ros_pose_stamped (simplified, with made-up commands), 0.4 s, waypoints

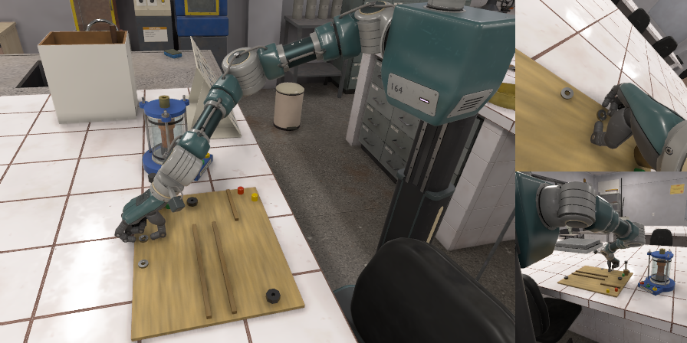R 683 -173 6, 0 -1 -100, 96 -27 0, 19, tips 16 23 107, 17 71 108, 6 43 74, -10 40 66, -21 39 59. Base. Camera 785 511 644, -43 -72 -55, -87 49 4
pose: {position: {x: 0.6835, y: -0.1734, z: 0.0064}, orientation: {x: 0.798, y: 0.603, z: -0.003, w: 0.001}}
gripper: {position: 0.0187}
thumb: {thumb_x: 0.0165, thumb_y: 0.0235, thumb_z: 0.1066}
index: {index_x: 0.0170, index_y: 0.0709, index_z: 0.1075}
middle: {middle_x: 0.0062, middle_y: 0.0435, middle_z: 0.0738}
ring: {ring_x: -0.0098, ring_y: 0.0399, ring_z: 0.0660}
little: {little_x: -0.0214, little_y: 0.0391, little_z: 0.0594}
base: {forward: 0.0000, left: 0.0000, turn_left: 0.000}

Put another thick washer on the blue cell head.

pose: {position: {x: 0.6832, y: -0.1745, z: 0.0042}, orientation: {x: 0.798, y: 0.603, z: -0.003, w: 0.002}}
gripper: {position: 0.0160}
thumb: {thumb_x: 0.0175, thumb_y: 0.0265, thumb_z: 0.1066}
index: {index_x: 0.0170, index_y: 0.0678, index_z: 0.1074}
middle: {middle_x: 0.0062, middle_y: 0.0435, middle_z: 0.0739}
ring: {ring_x: -0.0099, ring_y: 0.0405, ring_z: 0.0652}
little: {little_x: -0.0213, little_y: 0.0394, little_z: 0.0591}
